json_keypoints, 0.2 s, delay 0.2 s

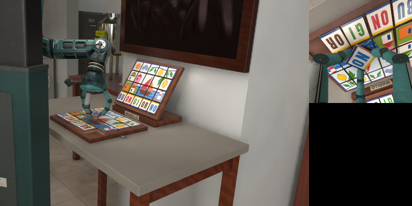R 95 -204 861, 9 4 -100, 100 1 9, 54, tips 0 -32 151, 32 19 152, -32 18 152. Base. Camera -957 -653 1195, 95 19 -24, 21 -97 6
{"arm": {"points": [84.3, -207.9, 980.6, 58.2, -204.2, 857.8, 132.2, -203.3, 864.6], "thumb": [0.0, -32.4, 151.4], "index": [32.1, 18.6, 151.8], "middle": [-31.9, 18.4, 152.0]}, "base": [0.0, 0.0, 0.000]}

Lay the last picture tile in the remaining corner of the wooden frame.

{"arm": {"points": [7.5, -246.8, 977.2, -5.8, -227.2, 855.9, 47.3, -253.7, 860.4], "thumb": [0.0, -26.4, 149.2], "index": [19.2, 12.6, 147.9], "middle": [-18.9, 12.4, 148.0]}}
